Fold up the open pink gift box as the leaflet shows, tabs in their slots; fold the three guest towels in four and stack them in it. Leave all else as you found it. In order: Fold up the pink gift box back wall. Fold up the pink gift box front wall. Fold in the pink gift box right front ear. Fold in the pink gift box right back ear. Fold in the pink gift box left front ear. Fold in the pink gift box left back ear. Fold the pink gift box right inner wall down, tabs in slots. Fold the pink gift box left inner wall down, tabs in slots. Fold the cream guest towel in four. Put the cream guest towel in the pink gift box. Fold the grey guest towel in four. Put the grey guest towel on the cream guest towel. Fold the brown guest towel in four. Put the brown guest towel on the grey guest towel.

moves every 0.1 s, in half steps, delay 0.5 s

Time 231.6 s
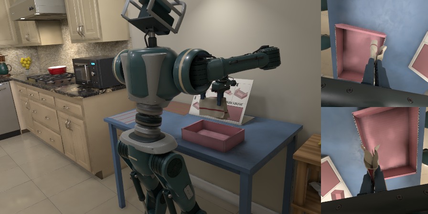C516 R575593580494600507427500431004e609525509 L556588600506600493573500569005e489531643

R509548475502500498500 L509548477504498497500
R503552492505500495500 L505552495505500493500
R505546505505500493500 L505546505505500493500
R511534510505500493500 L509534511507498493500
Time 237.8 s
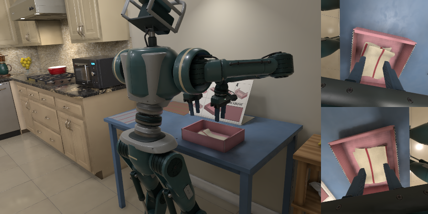C516 R569604553498599510427506431041e611530487 L542604582510600498572495569040e491540642

B500514500
B500517500
B500520500
B500523500
B500525500
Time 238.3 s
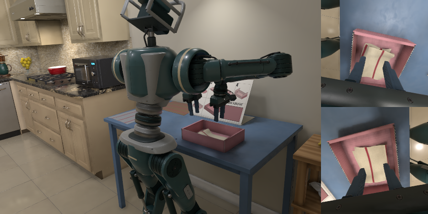C516 R567604555498599510427506431041e609530490 L540604584510600498572495569040e489540644

B499528500
B499530500
B500532500
B500533500
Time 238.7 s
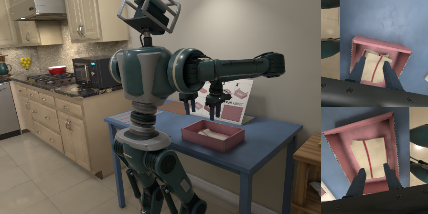C516 R561604561498599510427506431041e603530496 L534604590510600498572495569040e483540650

B500535500
B500537500
B500538500
B500538500
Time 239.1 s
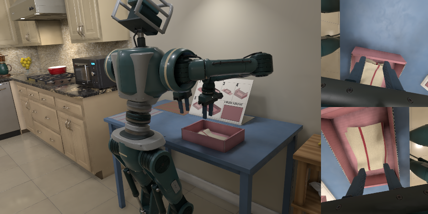C516 R553604569498599510427506431041e594530505 L526604598510600498572495569040e474540659

B500539500
B499540500
B499540500
B500540500
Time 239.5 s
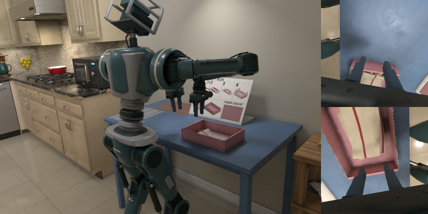C516 R543604580498599510427506431041e584530516 L515604609510600498572495569040e463540670

B500539499
B500539499
B500538500
B500537500
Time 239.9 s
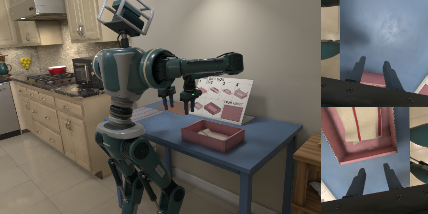C516 R531604592498599510427506431041e572530528 L503604621510600498572495569040e451540683

B499535500
B499534500
B500532500
B500530500
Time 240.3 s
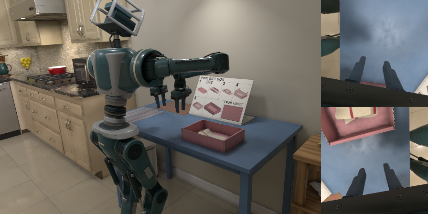C516 R519604604498599510427506432041e560530540 L492604633510600498572495569040e440540695

B500528500
B500526500
B500523500
B500520500
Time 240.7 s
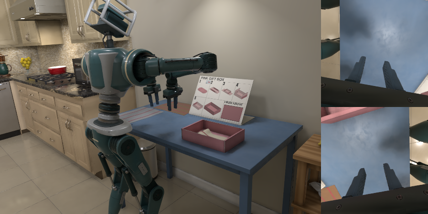C516 R508604615498599510427506432041e550530551 L481604644510600498572495569040e429540705

B500518500
B500515500
B500512500
B500508500
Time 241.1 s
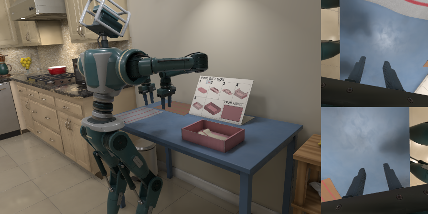C516 R499604625498599510427506432041e542530559 L472604654510599498572495569040e421540713

B500505500
hold
hold
hold
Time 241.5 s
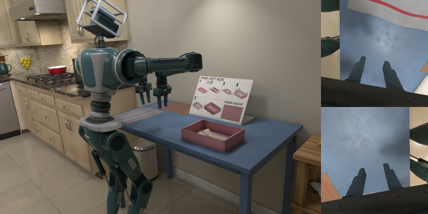C516 R495604630498599510427506432041e537530564 L468604659510599498572495569040e417540718

R487504524 L484504528500500502503
R473508551500500502504 L468508556500500502504
R467510564 L460512571500500502500
R468512562500500502500 L461512569502500502503
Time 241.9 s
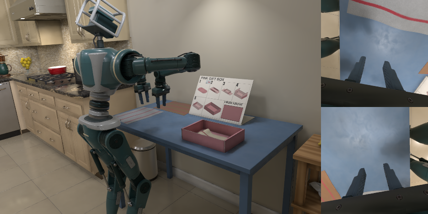C516 R494604630498599510427506432041e536530565 L467604659510600498572495569040e416540719

R470512559 L463510568
R470510561502500502504 L463510568502500502500
R468510562502500502500e483508566 L462510570501500504500
R468510560500500502503e479506566 L463510568501500504504e436490510
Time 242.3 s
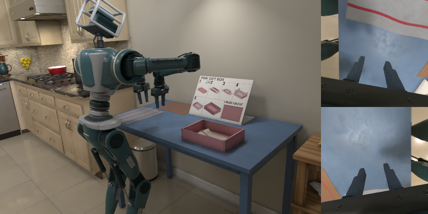C516 R490605639497599510427505431045e536532576 L461606669509600497572496569044e406540724

R470510561500500502500e478508562 L463510568e432488507
R470510561502500502500e474512557 L462510570502500502500e437488504
R468510560502500502500e472512557 L462510570
R470510561502500502504 L462510570502500502505
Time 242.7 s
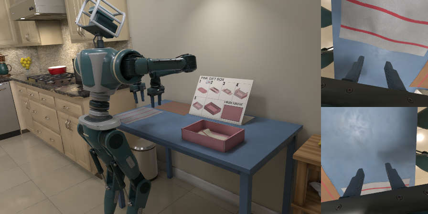C516 R484607650496599510427504431049e533535591 L454608682507600498572496569047e390539728

R470510561 L463512568
R470510561500500502500 L463512568501500504500
R468510560500500502500 L463510568
R468512560502500502504 L463510568502500502504
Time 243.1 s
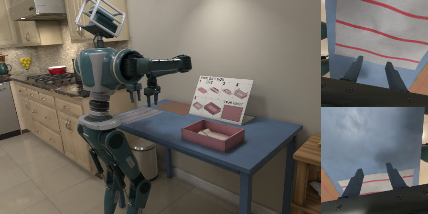C516 R477610663494599510427503432052e527537605 L446610697505600499573497569051e376537728

R470512561502500502500 L463510568502500502500
R473510555 L465510564
R481506534500500502500 L478506542
hold
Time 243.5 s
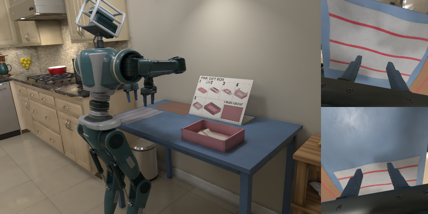C516 R469612678492599510427501431056e519540616 L436612713502600500573498568056e364537727

R502498500502500500500
hold
R500504500 L500504500
R500528502e496508501 L498530502
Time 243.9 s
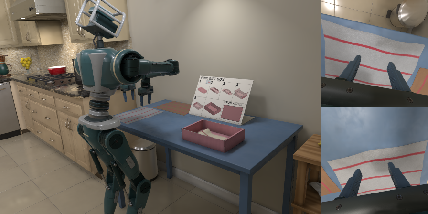C516 R463614689491599509427500431060e511544624 L429614725501600500573499568060e357537725

R500554500e489522505 L497556504
R500568500 L495570505
R500568500 L495570505
R500568500 L495570505e522520503
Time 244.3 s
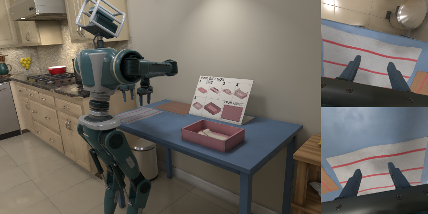C516 R463614689491599510427500431060e511544624 L429614725501600501573499568060e357537725

R502564500 L495566505500498500500
R502546500 L499544504
R500524500 L500524500
R498514500 L500514500
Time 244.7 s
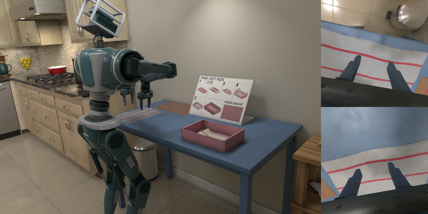C516 R463626689491599510427500431060e509550625 L428626726501600500573499568060e360541725

R500512500 L500512500
L498510500
hold
hold
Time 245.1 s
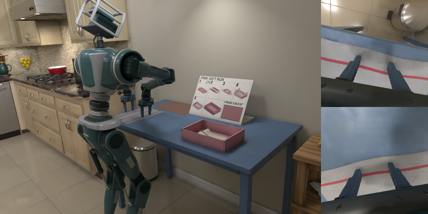C516 R463637689490599510427500431060e506556624 L428638727501600500572499569060e363544726

R500508500500500500496 L498508500500500500496
R500508500500500500490 L498508500500500500490
hold
hold
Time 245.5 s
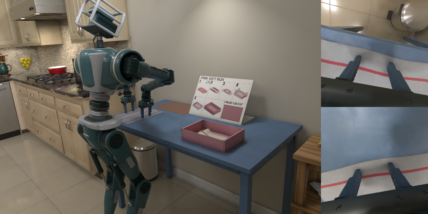C516 R463638689490599510427500431060e506557625 L428639727501600501573499569060e364545726

hold
R502508500500500500495 L500508500500500500495
hold
hold
hold
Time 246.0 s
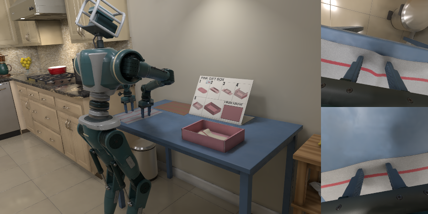C516 R463638689490599510427500431050e506557625 L428639727501600501573499569051e364545726

R502508498500500500494 L498508502500500498494
hold
hold
hold
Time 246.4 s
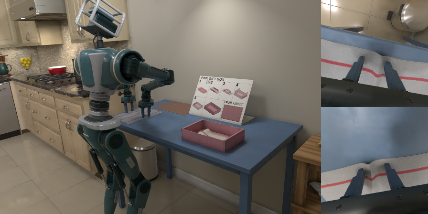C516 R463638689490599510428500431045e506557625 L428639727500600501572499569046e364545726

R502508498498500500495 L498508502500500500494
hold
hold
hold
R502508500500500500494 L498508502500500500495
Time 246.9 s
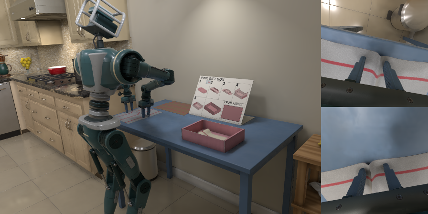C516 R463638689490599511428500431040e506557624 L428639727501600501572499569040e364545726

hold
hold
hold
hold
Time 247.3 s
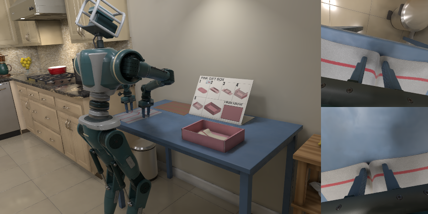C516 R463638689490599510428500431031e506557624 L428639727501600501572499569031e364545726

hold
R502508498500500500494 L498508500500500500493
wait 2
L500508502
R502508500498502500494 L500508502500500500494
hold
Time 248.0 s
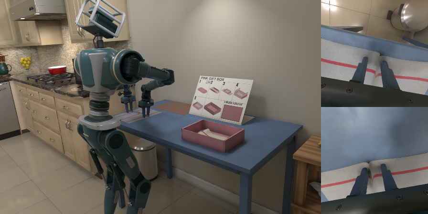C516 R463638689490599511428500431024e506557624 L428639727501600501572499569024e364545726

hold
R500508498500500500500
R500508498500500500494 L498508502500500500494
hold
hold
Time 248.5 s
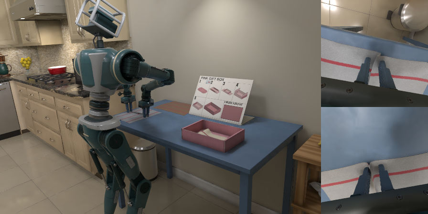C516 R463638689490599510427500431019e506557625 L428639727501600501572499569019e364545726

hold
R502506500500500500493 L496508499498500502493
hold
hold
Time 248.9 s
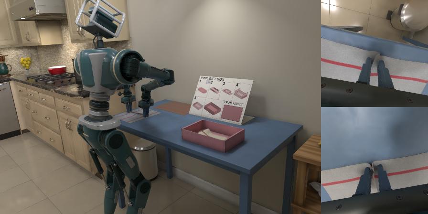C516 R463638689490599510427500431015e506557624 L428639727501600501572498569015e364545726

L496508499500500500500
R502506498498500500494
L496506499
R502504500500500500494
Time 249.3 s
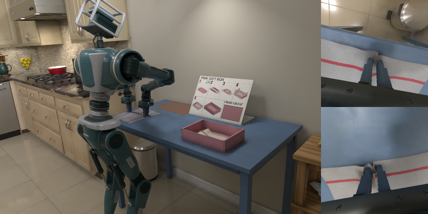C516 R463638689490599511428500431012e506557624 L428639727501600501573499569007e364545726

R502504498500500500494
R502504498500502500495
hold
hold
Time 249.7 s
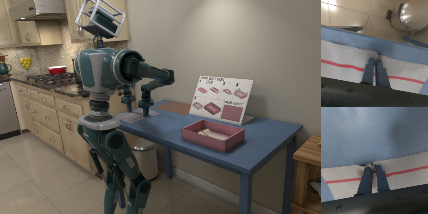C516 R463638689490599510428500431011e506557624 L428639727502600501573498569007e364545726

hold
hold
hold
hold
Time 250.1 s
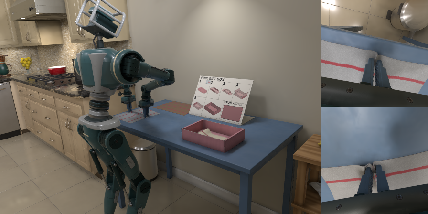C516 R463638689490599511427500431011e506557624 L428639727502600501573498569007e364545726

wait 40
L496504499
hold
R500502498 L496504499
L496502499
hold
L496502499500500502495
hold
R502502500
hold
hold
R500490500 L500492500
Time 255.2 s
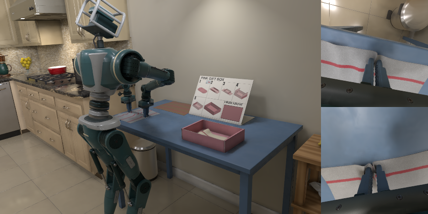C516 R463638689490599511427500431011e506557624 L428639727501600501573499569003e364545726

R500480498e506482503 L500480500
R502474500 L500472502
R502470500 L500468500498500502500
R504460499 L504458501
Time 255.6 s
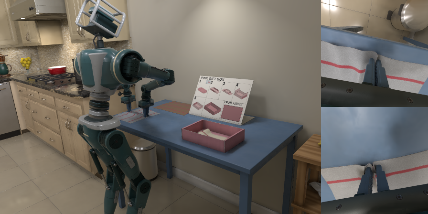C516 R463638689490599511427500431011e506557624 L428639727501600501573499569003e364545726

R508448499 L508448501
R510442499 L510442499
R510442499 L510442499
R510442499 L508444499
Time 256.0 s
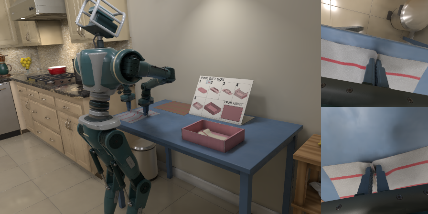C516 R463632689490599511427500431010e508553624 L428632727500600500573500569003e362542726

R512444500e512462498 L512444498
R525446493498500498500 L525446493
R540450489 L542448489e533482508
R550450488496500497500 L548450486e541482510
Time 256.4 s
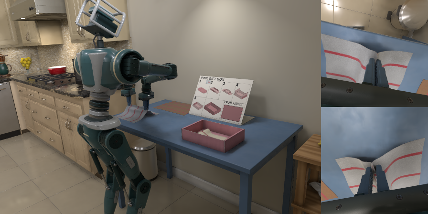C516 R465621689490599511427500431010e511547623 L430621727500600500573500569003e360539726

R550450488 L550450487498500498500
R548452488496500497500 L548452488
R550454487 L550454488
R554470485498500498500 L554470485
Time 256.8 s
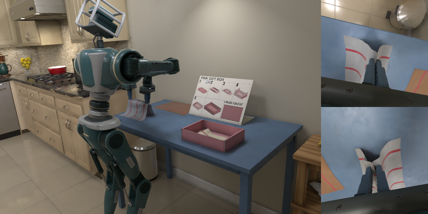C516 R470609688491599510427501431010e515539621 L435610726500600500572500569003e363535727

R559488484496500497500 L559486484498500500500e560492504
R561496484 L561496482e560496502
R561496482 L561496484e559498498
R561496482498500498500 L561496482500500498500e557500495
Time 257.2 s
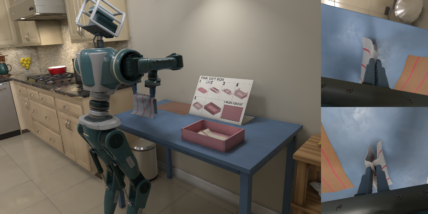C516 R481598685493599508427500431010e521533615 L446599723501600499572500569003e371532728

R561496484 L561496482e557500494
R561498484498500498500 L561498482498500498500e558500492
R561498482498500498500 L561496482
R563496482496500497500 L561496482
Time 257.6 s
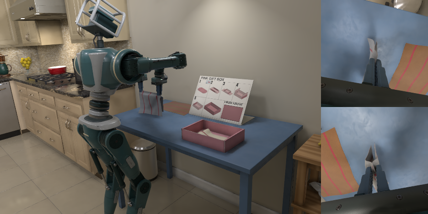C516 R494596682494600507427500431010e525532609 L459597720501600498572501569003e384531729

R561496482 L559496482
R561496484498500498500 L559496484498500498500
R557498483 L556496485
R536498491 L536498491
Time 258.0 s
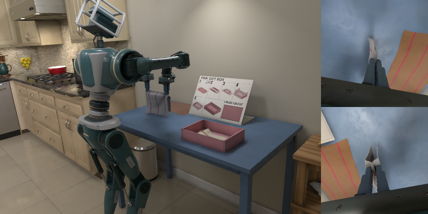C516 R507596678495600506428500431010e528531603 L472596716503600497572500569003e397531727

R513500496
hold
hold
L500500500
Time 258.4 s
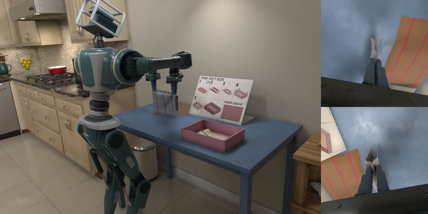C516 R521595674496600504428500431010e530531598 L486595712503600496573500569003e409532723

hold
L500500500
hold
hold
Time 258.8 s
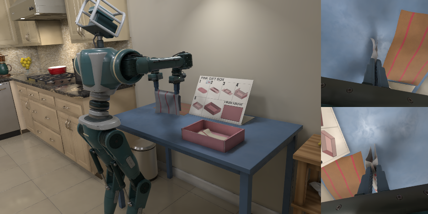C516 R522595674496600504428500431010e531532598 L486595712504600496572500569003e410532722

hold
hold
hold
hold
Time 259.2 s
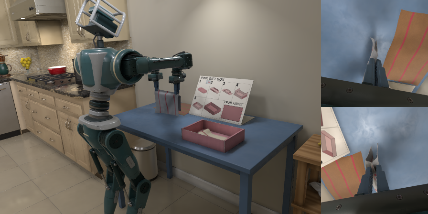C516 R522595674496600504428500431010e531532598 L486595712504600496572500569003e410532722

hold
hold
hold
hold
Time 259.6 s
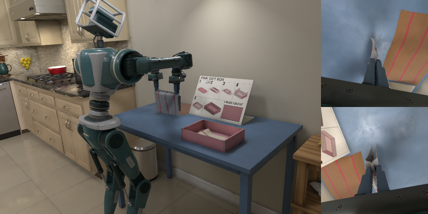C516 R522595674496600504428500431010e531531598 L486595712504600496572500569003e411532722

hold
hold
hold
hold
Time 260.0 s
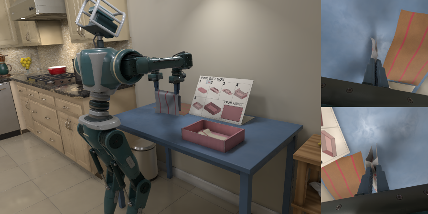C516 R522595674496600504428500431010e531531598 L486595712504600496572500569003e411532722

hold
hold
hold
hold
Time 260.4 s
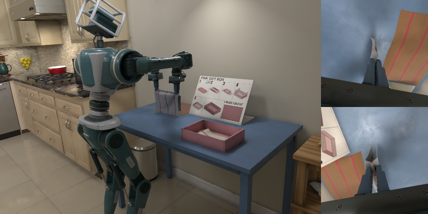C516 R522595674496600504428500431010e531531598 L486595712504600496572500569003e411532722

R507490507498500498500 L507490507
R514480514 L514480514502500500500
R518474517498500498500 L518474517502500502500
R515478512e494484513 L513480512502500502500
R497498496503500494500e503490492 L495498495504500497500
R477518479507500491500e512498473 L477518479509500491500
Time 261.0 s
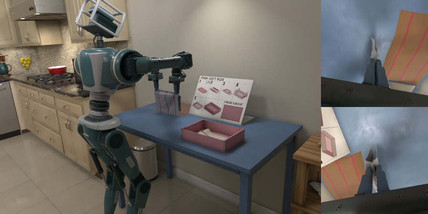C516 R523593675497600503428500431010e530531598 L487594713504600496572500569003e411532722

R469528472507500491500e515508464 L469528474509500491500
R473524474507500493500e510504471 L471526474507500493500
R473528476507502495500 L473528476505500495500e476506511
R473530476507502495500 L473530476505500495500
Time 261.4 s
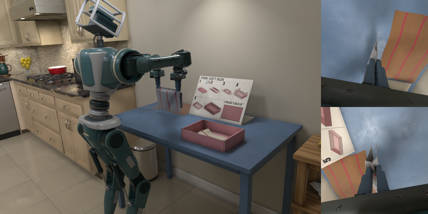C516 R523592676500600504428503431010e530528600 L488592713505600499572497569003e412530721

R473530474507500493500 L475528476507498493500
R470540470507500493500 L469540472507498493500
R471540472507500493500 L469540474507500491500
R469542474507500491500 L469542474507500491500
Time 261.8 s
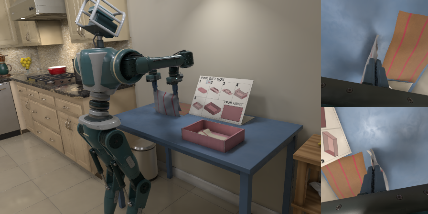C516 R518597671505599509428510432003e532530594 L482598708509599504572490568003e406532724

R467544471507500491500 L467546471507500491500
R468550469507500493500 L468550469507500493500
R468552467507500493500 L466552467509500493500
R466552467509500491500 L466552467509500491500
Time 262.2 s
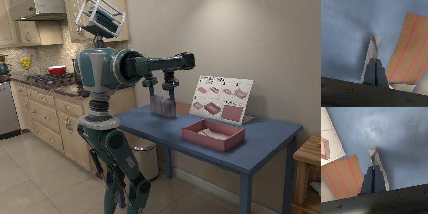C516 R512604665510598515428518433003e534532589 L477605703515598510571482568003e401534726

R464550467509500491500 L466550469507500491500
R466546469507500491500 L466546469507498491500e495532495
R466546469507500491500 L466546469509498491500e499532494
R466546467507500491500 L466546469509500491500
